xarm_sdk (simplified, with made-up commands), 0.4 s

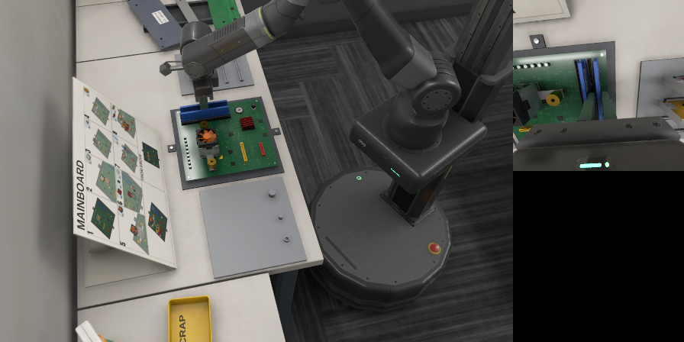R 489 -400 884, 0 0 -100, -42 -91 0, 13. Base. Camera 948 420 1882, -36 -45 -82, -79 61 1
arm.set_servo_cartesian([489.4, -399.5, 883.6, -180.0, 0.0, -25.1])
arm.set_gripper_position(99)
base.move(0.0, 0.0, 0.0)

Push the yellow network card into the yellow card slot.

arm.set_servo_cartesian([488.8, -400.8, 905.4, -179.9, 0.1, -25.6])
base.move(0.1, -0.1, 0.0)
